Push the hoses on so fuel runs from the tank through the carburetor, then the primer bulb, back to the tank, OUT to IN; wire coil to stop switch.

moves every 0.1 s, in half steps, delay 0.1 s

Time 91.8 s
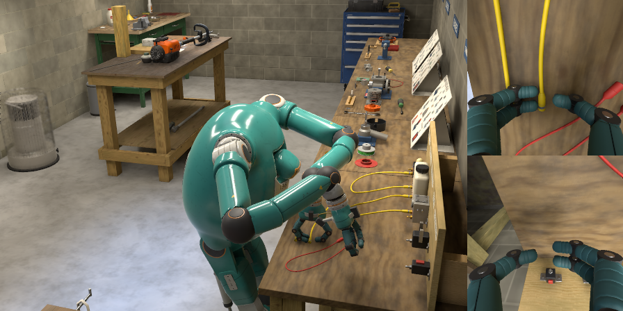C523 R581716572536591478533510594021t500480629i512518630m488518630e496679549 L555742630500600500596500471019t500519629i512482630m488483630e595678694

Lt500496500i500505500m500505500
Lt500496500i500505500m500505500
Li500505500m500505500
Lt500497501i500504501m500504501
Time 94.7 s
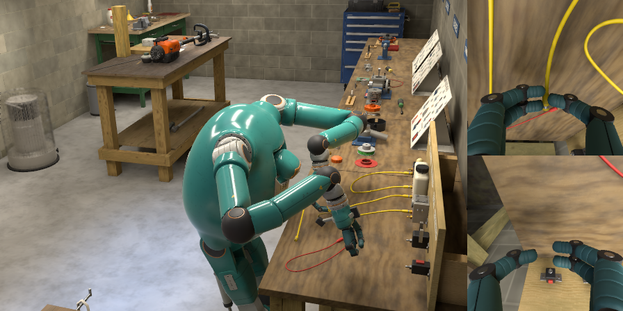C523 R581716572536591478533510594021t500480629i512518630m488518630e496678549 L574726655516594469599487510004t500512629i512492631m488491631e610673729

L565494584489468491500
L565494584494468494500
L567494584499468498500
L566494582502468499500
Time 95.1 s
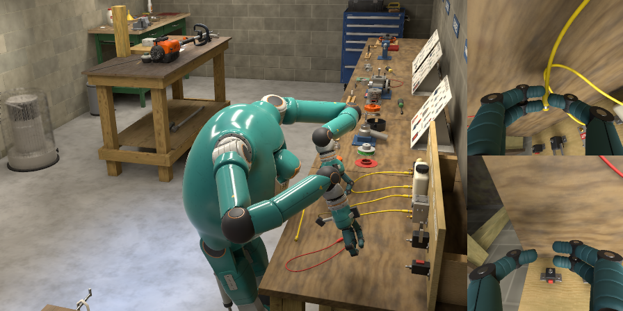C523 R581716572536591478533510594021t500480629i512518630m488518630e496678549 L589724673528590467592484535004t500512629i512492631m488491631e610673755

L567492584502468499500
L565492584503468501500
L567494584501466502500
L566494582501466502500
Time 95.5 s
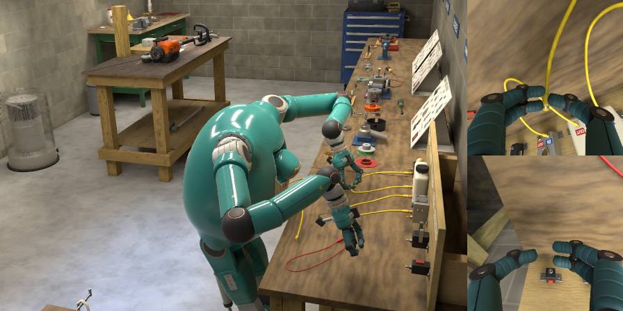C523 R581716572536591478533510594021t500480629i512518630m488518630e496678549 L604723692534591476581484556004t500512629i512492631m488491631e604667776

L567492584500468506500
L569490585500470513500
L569492585502470518500
L569492583500470525500
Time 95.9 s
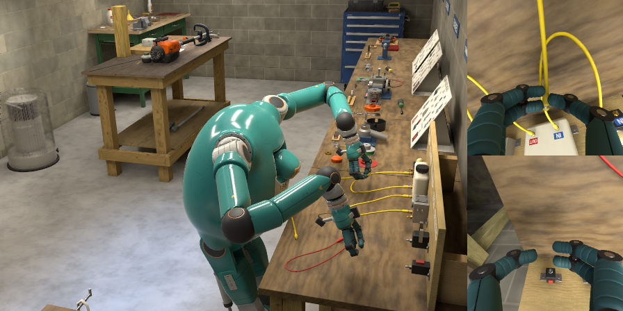C523 R581716572536591478533510594021t500480629i512518630m488518630e496678549 L619721710533593484566489574004t500512629i512492631m488491631e594660792

L571492582497470530500e471472528
L578494578494470533500e485482513
L583498568491470537500
L584506544489474537500
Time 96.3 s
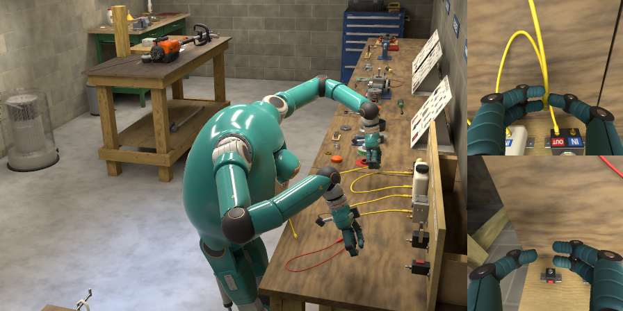C523 R581716572536591478533510594021t500480629i512518630m488518630e496679549 L635720728512598487548506588004t500512629i512492631m488491631e588655799

L582512520489478537500
L569512505491484530500
L553512495495490518500
L538510494498496507500
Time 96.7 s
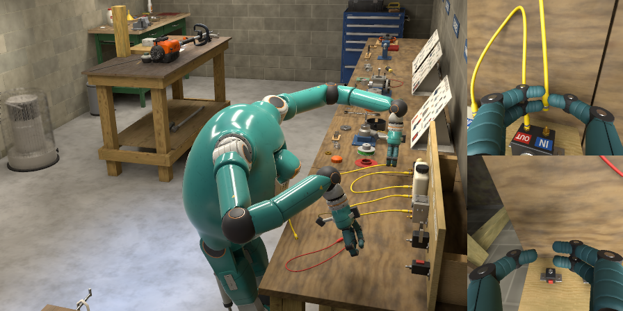C523 R581716572536591478533510594021t500480629i512518630m488518630e496679549 L651722731489597479531523592004t500512629i512492631m488491631e596661790

L528508495
L518504496
hold
L502502499
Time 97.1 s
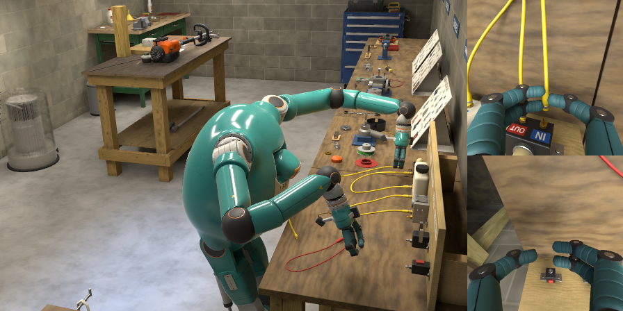C523 R581716572536591478533510594021t500480629i512518630m488518630e496679549 L656724730487597479530524592004t500512629i512492631m488491631e600663784

hold
L500500500
hold
hold
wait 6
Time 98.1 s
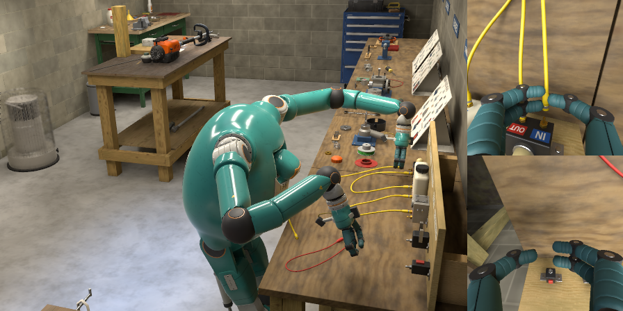C523 R581716572536591478533510594021t500480629i512518630m488518630e496679549 L656724730488597479530524592004t500512629i512492631m488491631e600663784

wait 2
L502500499
L509502495499504496500
L515502493498506492500
L515504493498504494500
L511504496
